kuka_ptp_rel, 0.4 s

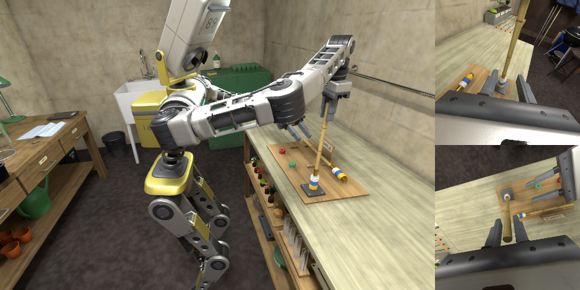R joints 104 10 -82 59 -83 106 -139, 525 -52 333, 0 0 -100, -17 99 0, 24. L joints 46 43 -50 111 -101 42 -17, 485 31 215, 38 -82 -42, -91 -42 0, 40. Torso joints 409. Base. Camera 225 -748 627, -9 87 -49, 100 6 -7

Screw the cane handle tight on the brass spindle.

R: PTP_REL {A1 -0.07, A2 0.05, A3 0.14, A4 0.05, A5 -0.11, A6 -0.01, A7 -3.17}
R: GRIP(5.7)
